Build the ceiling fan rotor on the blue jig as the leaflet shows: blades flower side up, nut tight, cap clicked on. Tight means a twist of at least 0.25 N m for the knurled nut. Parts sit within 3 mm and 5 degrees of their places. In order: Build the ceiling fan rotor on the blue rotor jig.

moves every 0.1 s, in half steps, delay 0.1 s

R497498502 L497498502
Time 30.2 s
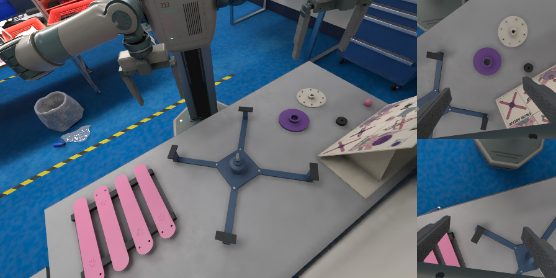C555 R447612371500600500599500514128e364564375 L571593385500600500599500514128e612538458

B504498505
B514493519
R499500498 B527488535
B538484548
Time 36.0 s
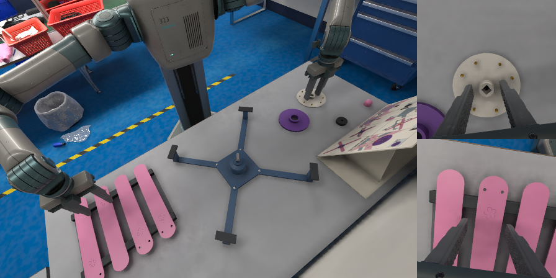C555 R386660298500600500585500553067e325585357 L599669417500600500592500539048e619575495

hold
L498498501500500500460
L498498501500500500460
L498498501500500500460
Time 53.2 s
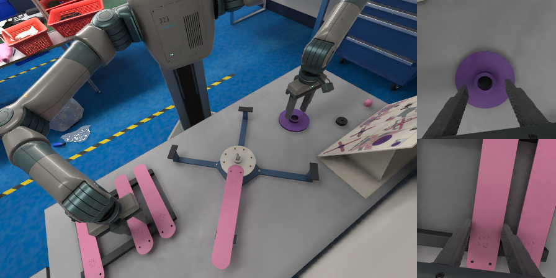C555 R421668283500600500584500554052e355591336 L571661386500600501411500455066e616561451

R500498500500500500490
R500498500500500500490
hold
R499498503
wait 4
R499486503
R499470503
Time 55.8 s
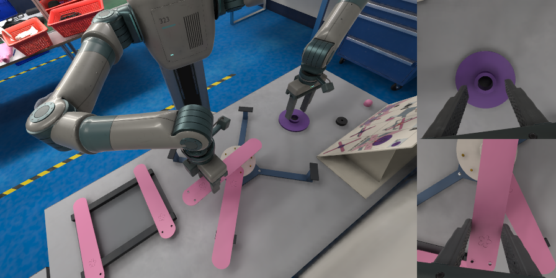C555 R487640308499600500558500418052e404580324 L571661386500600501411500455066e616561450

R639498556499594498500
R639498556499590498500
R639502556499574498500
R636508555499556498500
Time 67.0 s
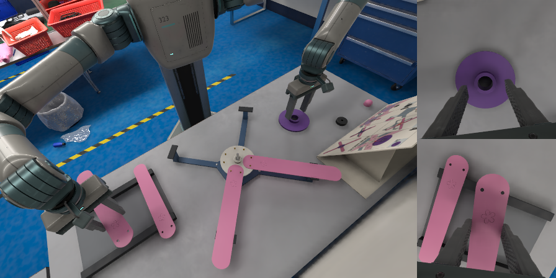C555 R418640286499600498434498425052e351582337 L571661386500600501411500455066e616560450

R619496602504466499500e555500471
R620498601503466501500
R620500601502468499500
R619498602502468499500
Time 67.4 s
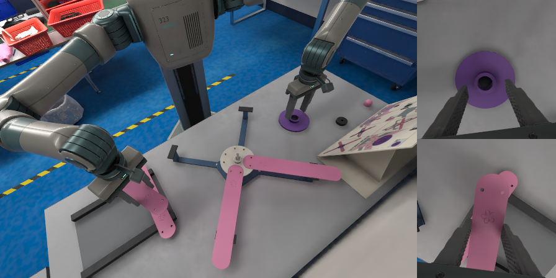C555 R436639301499600499448499415052e358581334 L571661386500600501411500455066e616561450

R619498602502468499500
R617498600502468499500
R617500600502470499500
R615504600502476499500
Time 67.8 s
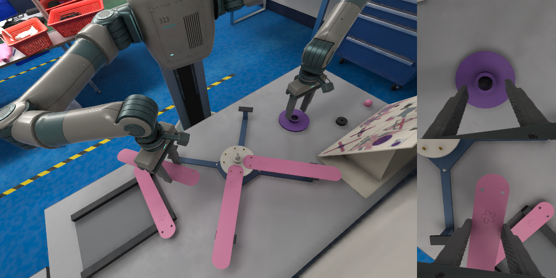C555 R460639321499600500468500405052e379583327 L571661386500600501411500455066e616561450

R610512596500482500500e614506481
R587534575
R560556552
R528560529
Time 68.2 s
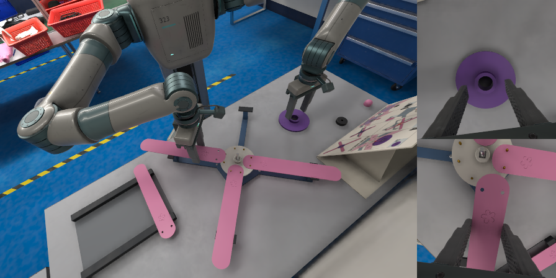C555 R478643336499600499478499403052e396585324 L571661386500600501411500455066e616560450

R510546512501500497500
R501524504
hold
R497502502
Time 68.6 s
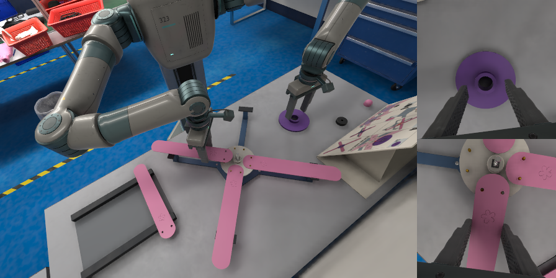C555 R481651338500600500478500403052e397589324 L571661386500600501411500455066e616560450

hold
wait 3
R497498499
R494498499
hold
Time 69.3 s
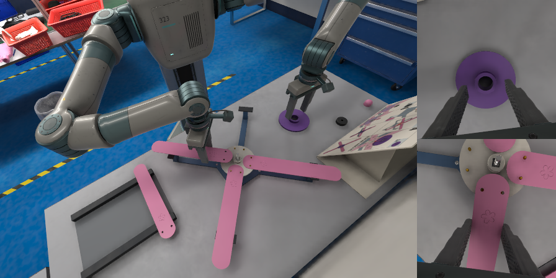C555 R481651338500600500478500403052e397590324 L571661386500600501411500455066e616560450

hold
hold
R499502503
R499508503
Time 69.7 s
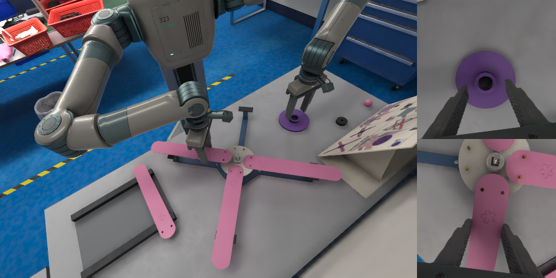C555 R480651338500600500478500403052e396590325 L571661386500600501411500455066e616560450

R499516503
R499520503
R499520503
R499516503
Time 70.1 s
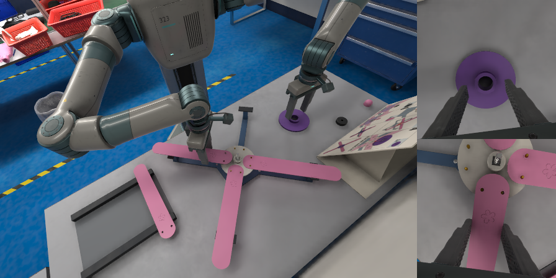C555 R480655338500600500478500403052e397592325 L571661386500600501411500455066e616560450

R497510502
hold
hold
R498498501
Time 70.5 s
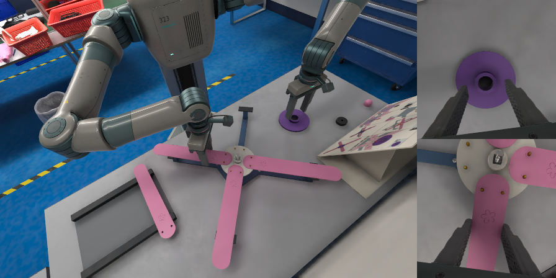C555 R480656339500600500478500403052e396593325 L571661386500600501411500455066e616560450

hold
R498498501500500500512
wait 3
R498496501
R498488501
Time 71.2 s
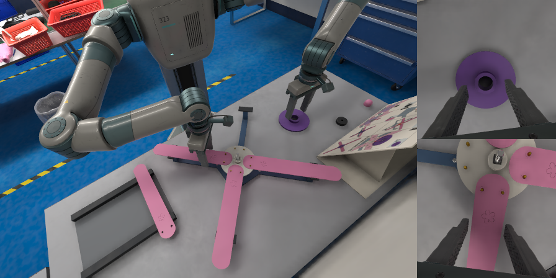C555 R480656339500600500478500403064e396592325 L571661386500600501411500455066e616560450

R497474499500500500503
R490450492
R476434478500504500500
R448442450500516500500
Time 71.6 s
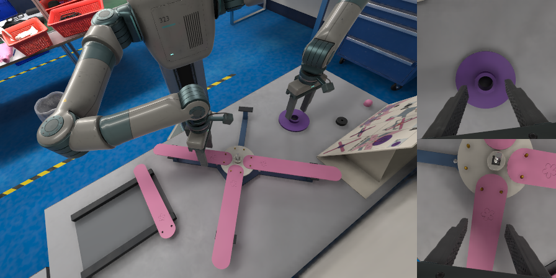C555 R480652338500600500478500403067e396590325 L571661386500600501411500455066e616560450

R421464422500532500500
R405488405500548500500
R398504394500556500500
R398520394500562500500
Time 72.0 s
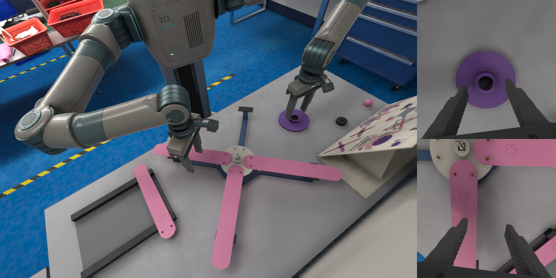C555 R469645326500600500462500407067e384586326 L571661386500600501411500455066e616560450

R399530396500562500500e423506521
R402542401498562501500
R407548405498558501500
R421550418498546501500
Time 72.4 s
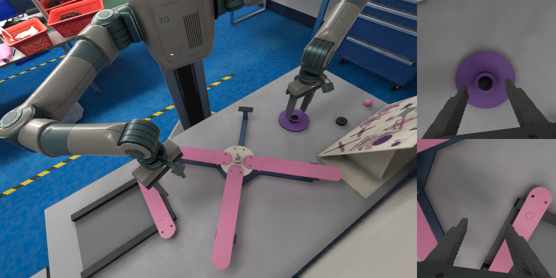C555 R450651306500600501428501431067e367588330 L571661386500600501411500455066e616561451

R432546432498530501500
R452536452497516499500
R469524470
R483512485
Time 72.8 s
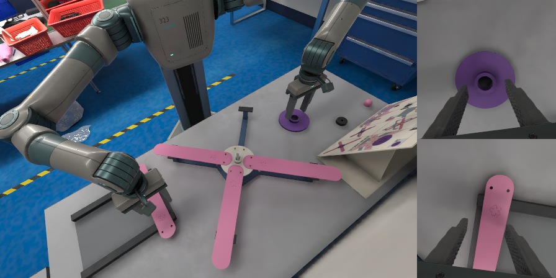C555 R439659294500600501416501445067e362591333 L571661386500600501411500455066e616561451

hold
hold
hold
hold
hold
